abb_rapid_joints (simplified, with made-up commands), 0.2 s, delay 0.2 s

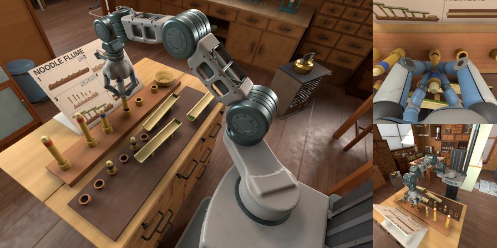R joints 42 -42 49 60 -2 70 135, 688 -109 156, 1 1 -100, -69 -72 -1, 15, tips 0 -17 157, 17 0 156, 0 17 157, -18 0 157. Torso joints 587. Base. Camera 153 318 694, 31 -59 -74, -85 -53 6
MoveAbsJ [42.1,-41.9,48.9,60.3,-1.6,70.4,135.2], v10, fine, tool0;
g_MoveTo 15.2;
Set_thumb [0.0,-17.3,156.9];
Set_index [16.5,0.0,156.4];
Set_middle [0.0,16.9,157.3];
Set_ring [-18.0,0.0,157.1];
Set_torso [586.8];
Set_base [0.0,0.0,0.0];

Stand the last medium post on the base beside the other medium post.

MoveAbsJ [41.2,-40.6,51.6,60.0,-1.9,69.1,135.1], v60, fine, tool0;
g_MoveTo 0.5;
Set_thumb [0.0,2.5,146.0];
Set_index [-9.3,0.0,139.5];
Set_middle [-1.0,-13.1,138.3];
Set_ring [10.8,0.0,138.9];
